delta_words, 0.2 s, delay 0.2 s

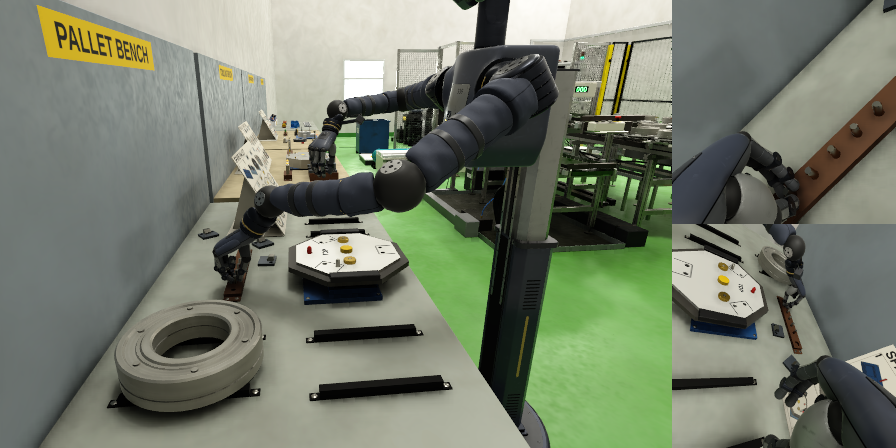R -36 270 1338, 1 100 0, -52 1 -85, 38, tips 15 20 124, 24 73 126, 6 73 125, -10 40 65, -22 39 59. L -249 434 879, 0 100 0, 100 0 -7, 1, tips 15 -37 124, 24 -53 125, 6 -54 125, -9 -40 61, -21 -39 54. Base. Camera 463, 0 32 95, 100 0 0

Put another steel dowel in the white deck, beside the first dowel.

R right 0 open 1t500500500m500500500r500500500l500500499 L right 9 up 31 near 1 cw 3 close 1t500494498i499503499m500504498r499499497l500499499 B500500500
